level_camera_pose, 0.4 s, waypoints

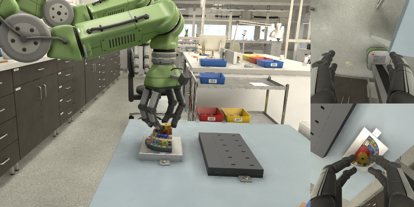R 22 224 725, 0 100 0, -80 0 -60, 30, tips 18 -23 147, 18 22 147, -18 22 147, -18 -22 147. L -53 141 1153, 0 100 0, 8 0 -100, 126, tips 18 74 147, 18 -74 147, -18 -74 147, -18 74 147. Base. Camera 298, 1 24 97, 100 -2 0
R506556431500600500420500440030t500500500i500500500m500500500r500500500 L487535538500600500508500400126t500500500i500500500m500500500r500500500 B500500500

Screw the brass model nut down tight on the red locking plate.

R504556428500600500499500400029t500499500i500501500m500499499
